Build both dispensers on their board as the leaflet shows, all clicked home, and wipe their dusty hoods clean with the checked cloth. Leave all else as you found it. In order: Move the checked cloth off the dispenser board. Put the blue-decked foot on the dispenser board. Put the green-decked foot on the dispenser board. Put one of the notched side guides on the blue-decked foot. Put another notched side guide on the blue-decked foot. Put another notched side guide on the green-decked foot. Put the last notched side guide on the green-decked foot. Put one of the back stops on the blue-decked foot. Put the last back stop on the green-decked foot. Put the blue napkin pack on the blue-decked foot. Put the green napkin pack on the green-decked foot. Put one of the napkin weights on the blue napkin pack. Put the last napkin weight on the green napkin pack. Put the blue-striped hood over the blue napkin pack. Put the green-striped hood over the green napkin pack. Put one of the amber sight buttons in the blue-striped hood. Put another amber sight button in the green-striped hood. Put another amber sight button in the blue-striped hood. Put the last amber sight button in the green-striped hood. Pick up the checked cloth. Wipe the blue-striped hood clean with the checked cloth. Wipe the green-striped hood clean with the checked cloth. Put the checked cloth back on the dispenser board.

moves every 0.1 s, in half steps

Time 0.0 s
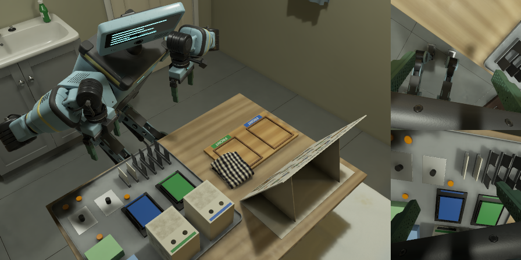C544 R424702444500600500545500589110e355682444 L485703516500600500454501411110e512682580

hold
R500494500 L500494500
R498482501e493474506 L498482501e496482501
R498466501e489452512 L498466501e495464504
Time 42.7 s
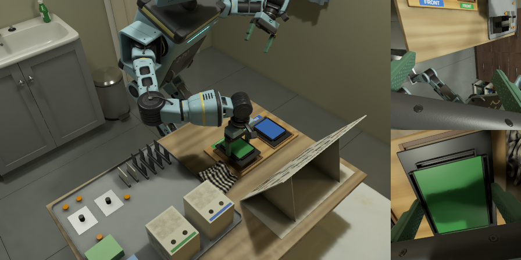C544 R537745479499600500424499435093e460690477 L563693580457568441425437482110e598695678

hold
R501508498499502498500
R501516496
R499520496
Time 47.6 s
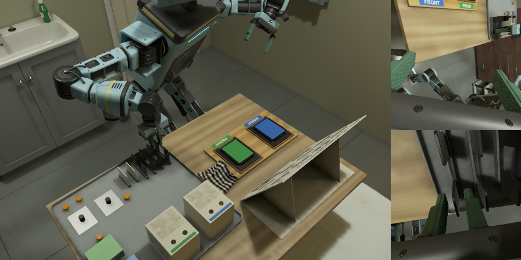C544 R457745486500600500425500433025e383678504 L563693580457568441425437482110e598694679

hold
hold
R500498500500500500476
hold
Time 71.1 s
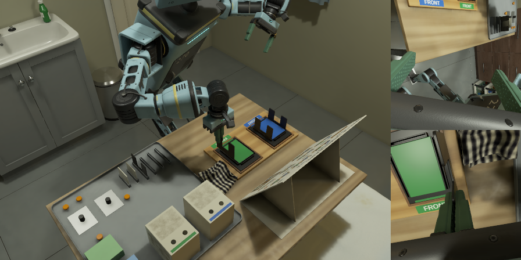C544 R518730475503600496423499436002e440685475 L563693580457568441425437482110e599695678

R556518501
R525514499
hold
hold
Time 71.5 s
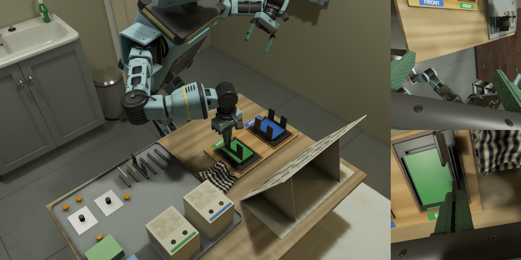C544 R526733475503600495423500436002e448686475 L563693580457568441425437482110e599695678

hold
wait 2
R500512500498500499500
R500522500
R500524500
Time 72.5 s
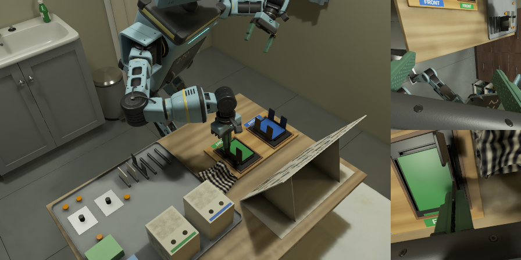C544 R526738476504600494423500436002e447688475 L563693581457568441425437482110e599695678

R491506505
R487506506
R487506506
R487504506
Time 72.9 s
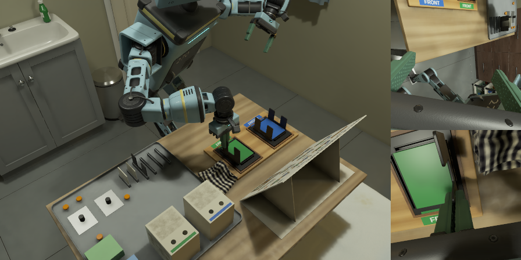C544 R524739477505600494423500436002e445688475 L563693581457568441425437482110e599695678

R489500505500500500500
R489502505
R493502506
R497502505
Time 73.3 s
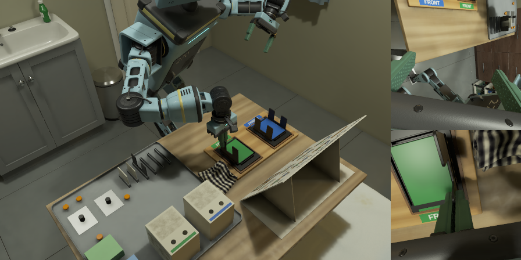C544 R523739478505600495423501436003e443688476 L563693581457568441425437482110e599695678

R499502504
R501502502503500503500
R502502499506500507500
R503504497508500506500
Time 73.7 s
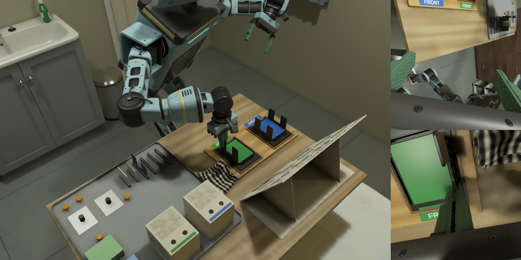C544 R523739478504600496423500436002e444689475 L563693581457568441425437482110e599695678

R503504497506500507500
R501506498
R502508499
R501510498
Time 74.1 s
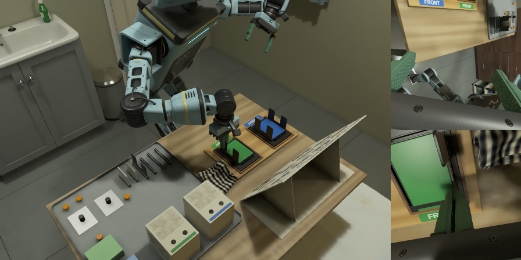C544 R523741478500600500423499436002e446689476 L563693581457568441425437482110e599695678

R501508498
R501506498
hold
hold
R499492498
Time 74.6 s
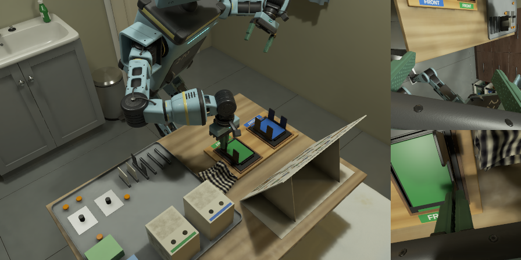C544 R523741478499600500423499436002e446689476 L563693581457568441425437482110e599695678

R499478498
R500470500
R500470500e504480499
R500482500e502488499
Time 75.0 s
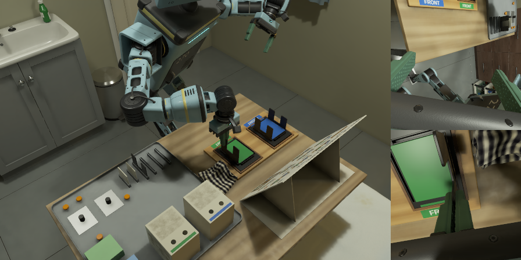C544 R523737478500600499423499436002e446687475 L563693581457568441425437482110e599695678

R500494500e500496500
hold
hold
R512502492495500495500
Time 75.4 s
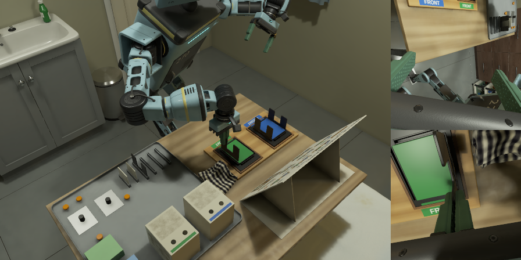C544 R523735478500600499423499436002e446687475 L563693580457568441425437482110e599695678

R521506486491502490500
R516512489491502492500
R505516495
R499516498
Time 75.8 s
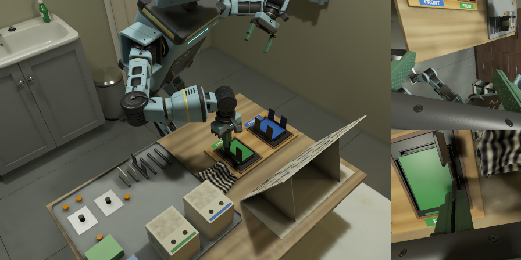C544 R526738476504600494422500437002e447688475 L563693581457568441425437482110e599695678

R498512501
R495510504
R489510505
R485510506
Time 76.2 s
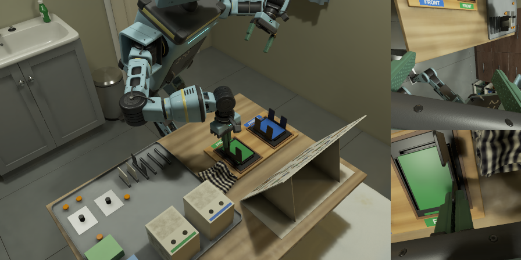C544 R525738476506600494422500437002e446688475 L563693581457568441425437482110e599695678

R483510507
R483510507
R485510506
R489504505
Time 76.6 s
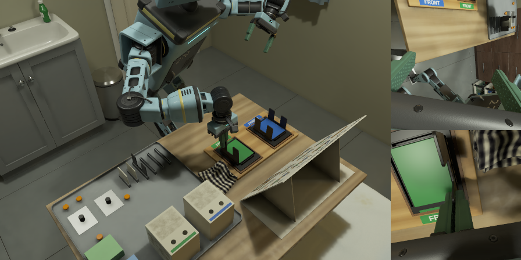C544 R523739478505600494423501436003e443688476 L563693581457568441425437482110e599695678

R493502506
R497502505
R499504504
hold
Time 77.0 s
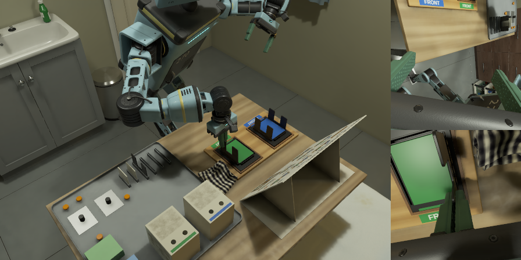C544 R523740478505600494423500437003e443688476 L563693581457568441425437482110e599695678

hold
hold
R502500499505500503500
R502502499507500504500
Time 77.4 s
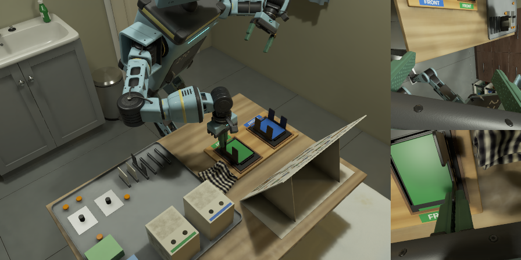C544 R523740479503600496423500437002e443688476 L563693581457568441425437482110e599695678

R502502499508500506500
R501504498505500505500
R501506498503500503500
R501508498
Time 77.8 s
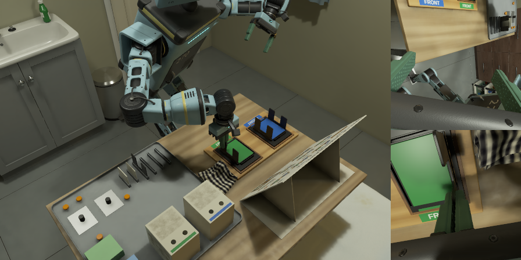C544 R523741478500600500423500437002e446689476 L563693581457568441425437482110e599695678

R501510498
R501510498
hold
hold
R501510498500500500520
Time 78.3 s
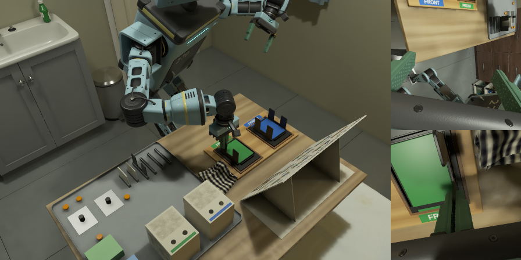C544 R523741478500600500423500437002e446689476 L563693581457568441425437482110e599695678

hold
hold
hold
hold
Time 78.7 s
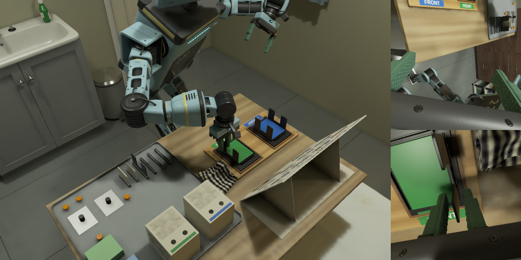C544 R523743478500600500423500437022e446690476 L563693580457568441425437482110e599695678

hold
hold
R500480500
R498456501
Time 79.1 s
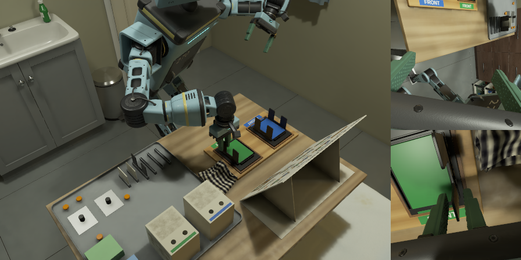C544 R523741478500600500423500437022e446689476 L563693580457568441425437482110e599695678

R492432500
R479424500
R453438495
R423466491
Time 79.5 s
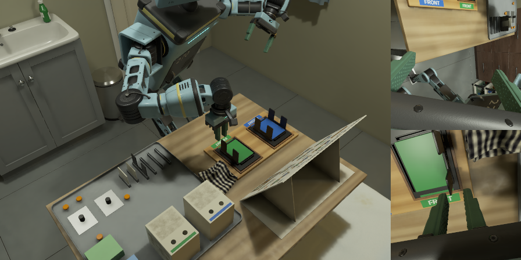C544 R518727477500600500423500437022e442684475 L563693581457568441425437482110e599695678

R392488487500498500500
R373500486
R365506484
R363510487502498501500
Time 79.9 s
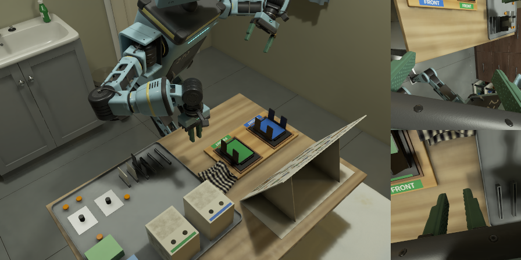C544 R493726474501600499423500436022e416683481 L563693580457568441425437482110e599695678

R365510486
R363510485501498502500e379486572
R365508484e392490581
R367510484500498500500e406494585
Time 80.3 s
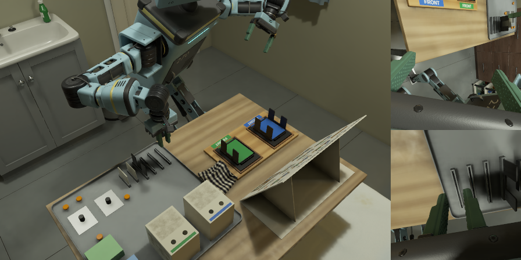C544 R464728471500600500424500435022e391680496 L563693581457568441425437482110e599695678

R371512485
R387512489501498502500
R414512491
R444510493
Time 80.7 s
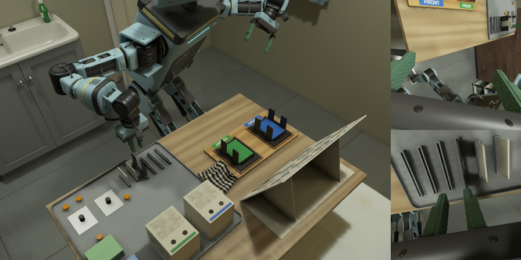C544 R440730468500600500425500434022e376678512 L563693581457568441425437482110e599695678

R474506497
hold
R500500500
hold
R500502500
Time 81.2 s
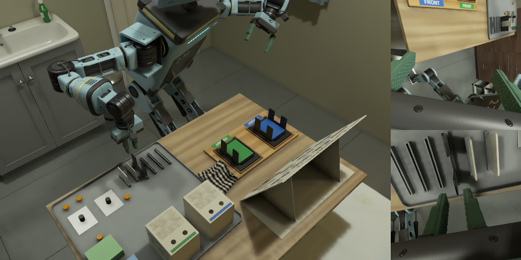C544 R436731468499600500425500434022e375678514 L563693581457568441425437482110e599695678

R500512500
R500524500
R500536500e500504500
R500544500e498510501
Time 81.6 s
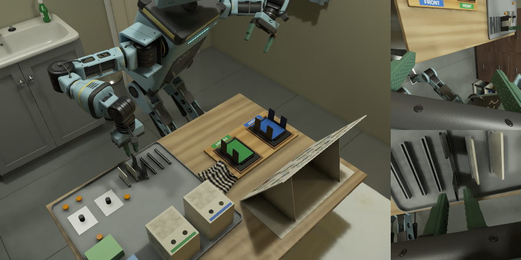C544 R436737468499600501425500434022e375678514 L563693581457568441425437482110e599695678

R500546500
R500542500
R500534500
R500522500
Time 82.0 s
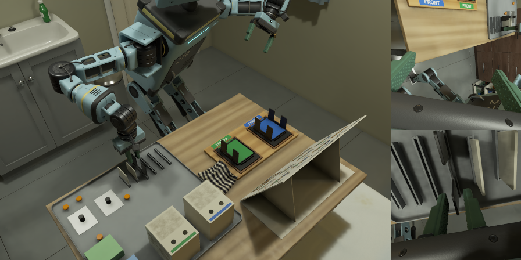C544 R436745468499600501425500434022e375678513 L563693580457568441425437482110e599695678

hold
R500502500
hold
R500500500500500500478
hold
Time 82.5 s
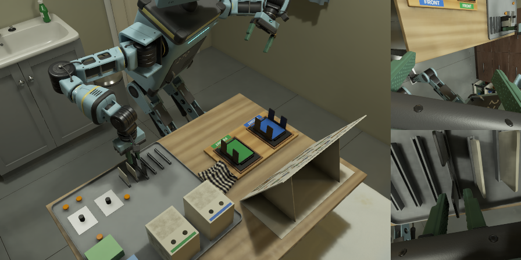C544 R436746468500600500425500434016e375678513 L563693581457568441425437482110e599695678

hold
hold
hold
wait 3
R502478501
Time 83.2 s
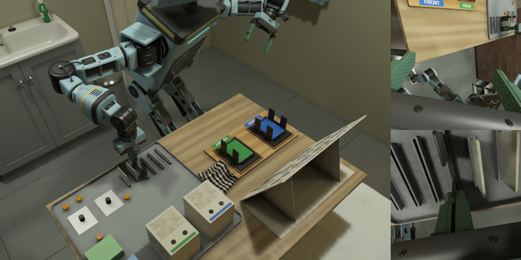C544 R436746468500600500425500434002e375678513 L563693581457568441425437482110e599695678

R507454502
R524438506
R550432509e519504472
R587442515499500498500e540514445
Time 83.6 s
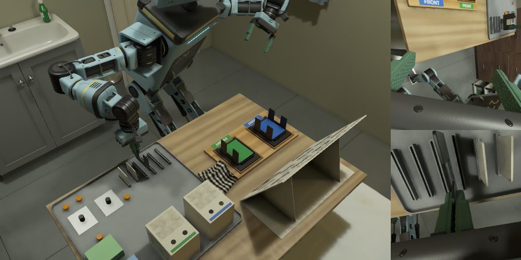C544 R442734469500600500425500434002e377678511 L563693581457568441425437482110e599695678

R616454521
R634462524499502498500
R638468525499502498500
R641466527
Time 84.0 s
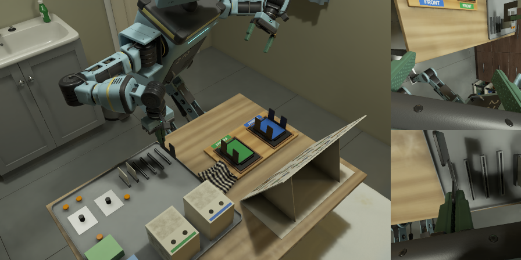C544 R468725474501600499424500435002e393680493 L563693580457568441425437482110e599695678

R641466527498502499500
R639466527497502497500
R638468525
R641472527498500499500e644492459
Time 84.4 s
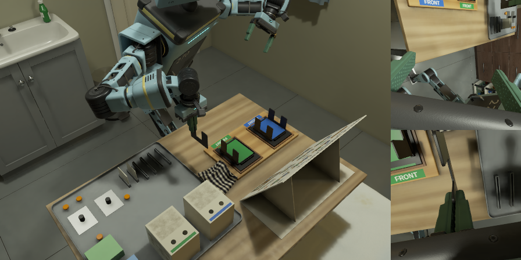C544 R498718480502600498424500435002e422682479 L563693580457568441425437482110e599695678

R639482527498502499500
R636500526497502497500
R629524524497500497500
R614554522497500497500
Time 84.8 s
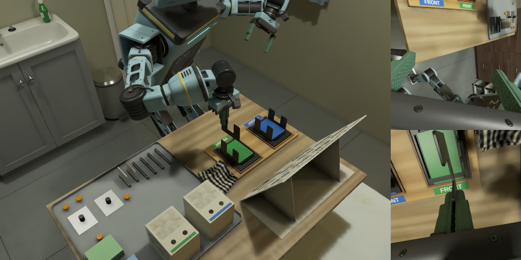C544 R527718486503600496423500436002e451681476 L563693581457568441425437482110e599695678

R590574516
R559570510
R533552505
R513528501
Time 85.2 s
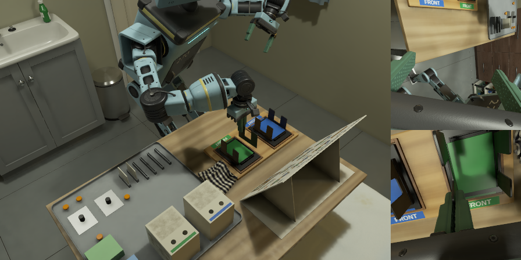C544 R541731489503600496423500436002e464687477 L563693580457568441425437482110e599695678

R504510499
hold
hold
R498512501498500499500
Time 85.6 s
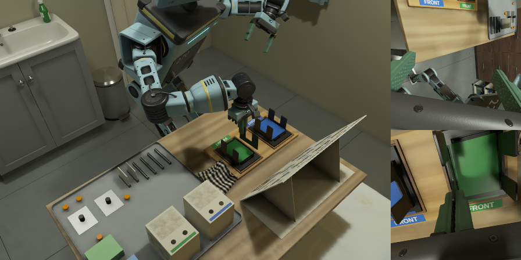C544 R542733488504600495423500436002e464687478 L563693581457568441425437482110e599695678

R496524501
R498526501
R500522500
R500516500
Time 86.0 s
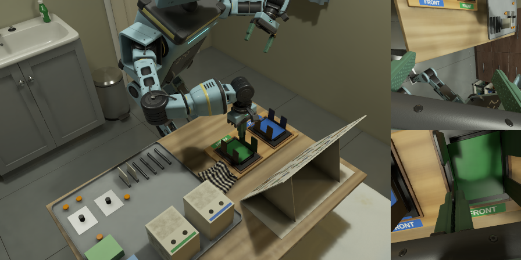C544 R542738489504600495423500436002e464689478 L563693580457568441425437482110e599695678

R499512502
R498506507
R496506509
R496508514
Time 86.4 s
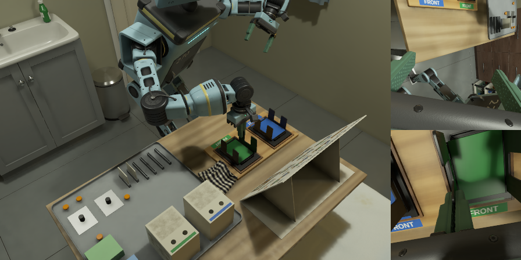C544 R541739490504600494423500436002e463690478 L563693581457568441425437482110e599695678

R496504514e498494499
R497500511
R497498511
R496500509
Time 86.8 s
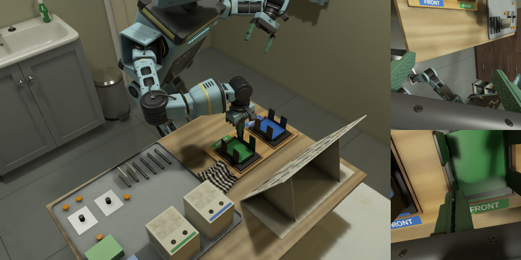C544 R540739492504600494423499436002e463689477 L563693580457568441425437482110e599695678

R496502507
R495502504
R496502499
R497502497504500501500
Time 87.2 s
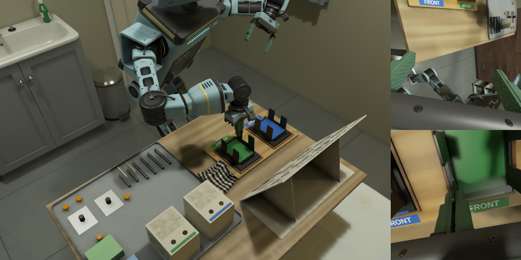C544 R539739493504600495423500436002e462689477 L563693581457568441425437482110e599695678

R499502496505500505500
R501504498506500507500
R503504497506500507500
R501506498
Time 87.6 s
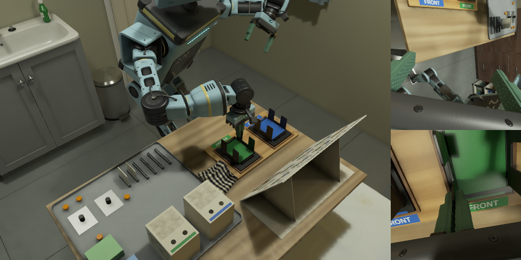C544 R540740492500600500423500436002e464690478 L563693581457568441425437482110e599695678

R501508498
R501510498
R500510500
R500508500
hold
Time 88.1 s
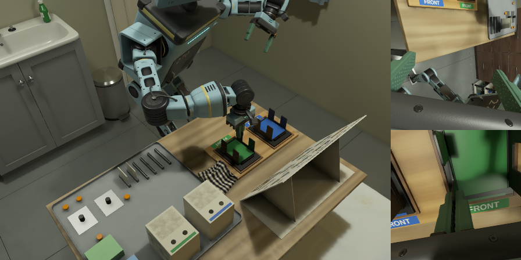C544 R540741492500600500423500436002e464690478 L563693581457568441425437482110e599695678

hold
R500508500500500500520
hold
hold
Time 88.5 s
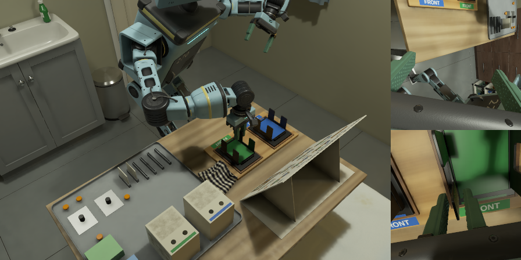C544 R540742492500600500423500436022e464691478 L563693580457568441425437482110e599695678

hold
hold
hold
R499480498
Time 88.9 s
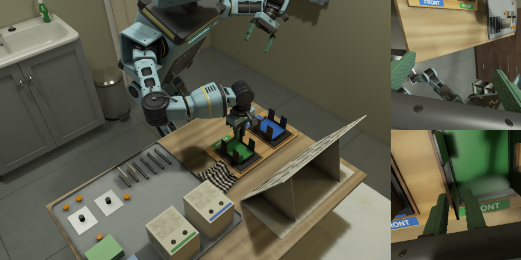C544 R540742492500600500423500436022e464691478 L563693581457568441425437482110e599695678

R498458499
R493434498
R484426496
R461440488
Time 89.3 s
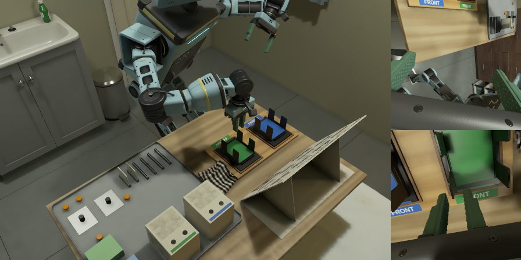C544 R537728491501600499423500436022e463686477 L563693581457568441425437482110e599695678

R434462479
R405482467
R387494459
R376500458502498501500
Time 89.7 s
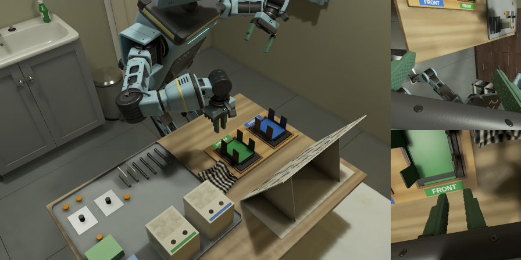C544 R516725484501600499423500436022e444684475 L563693580457568441425437482110e599695678

R374504459
R374506459
R376510458
R375512456500498500500
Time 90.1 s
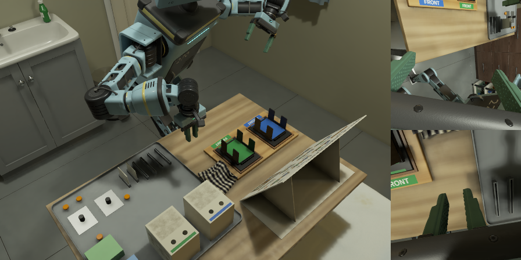C544 R489726475500600500424500435022e416683480 L563693581457568441425437482110e599695678

R375512456
R376512458
R374514459e406486564
R376514458501498502500e419494565
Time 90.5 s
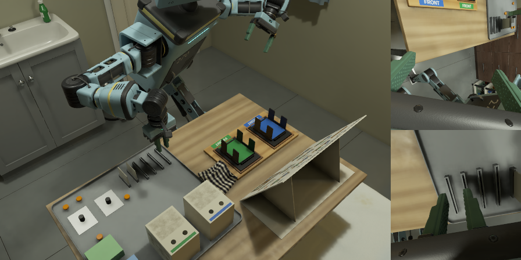C544 R463729465500600500424501435022e394680493 L563693581457568441425437482110e599695678

R378512458
R383512460
R395512465
R424508474
